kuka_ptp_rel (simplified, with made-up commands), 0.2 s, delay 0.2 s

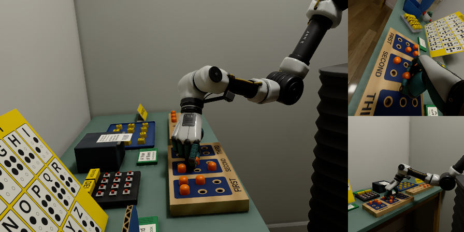R joints 26 8 82 33 -81 -44, 550 -209 28, 0 0 -100, 71 70 0, 11, tips 18 28 107, 18 65 108, 6 45 64, -10 41 58, -22 41 53. Torso joints 414. Base. Camera 945 370 365, -49 -83 -27, -85 52 -6

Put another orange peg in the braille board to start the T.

PTP_REL {A1 0.40, A2 0.53, A3 2.60, A4 0.35, A5 -2.57, A6 1.54}
GRIP(16.1)
SET_index({index_x -1.0, index_y 0.4, index_z 0.0})
SET_middle({middle_x 0.0, middle_y -0.5, middle_z 6.6})
SET_ring({ring_x -0.2, ring_y -0.8, ring_z 3.7})
SET_little({little_x -0.5, little_y 0.0, little_z 2.9})
